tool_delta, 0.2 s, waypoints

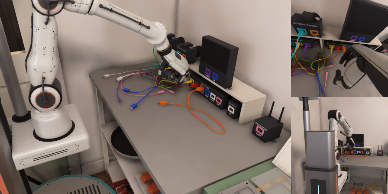R 117 549 1100, -22 93 29, 98 21 4, 14, tips 24 42 155, 24 92 157, 9 62 105, -14 57 94, -30 55 85. Base. Camera 1504, 0 51 86, 100 1 0

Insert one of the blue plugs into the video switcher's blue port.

R504471508509500476501t500500500i500500500m500500499r500501499l500500500 B500500500
